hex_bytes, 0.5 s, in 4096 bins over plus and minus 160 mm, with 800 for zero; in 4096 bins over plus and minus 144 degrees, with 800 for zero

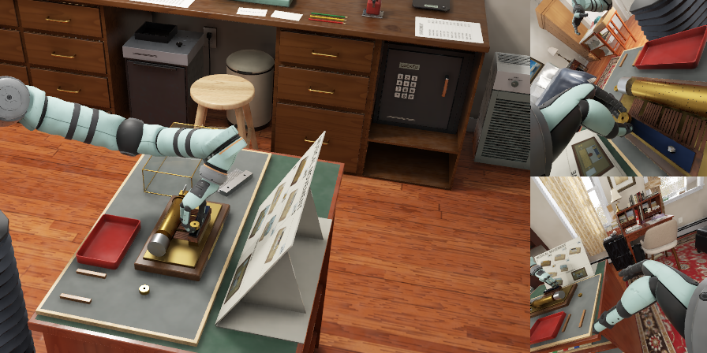R -531 881 825, 50 41 76, 81 11 -58, 81, tips 13 -10 103, 18 89 104, 3 90 105. L -129 994 1190, -1 100 0, 63 0 78, 19, tips 12 -21 105, 18 -53 106, 4 -52 106. Base. Camera 1894, 2 58 81, 100 -4 0

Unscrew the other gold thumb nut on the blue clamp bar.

8037FB8028008008000008008008008008008008008008008067F98027F77FF571FF48177067B37F68857D17FF8167E4800800800
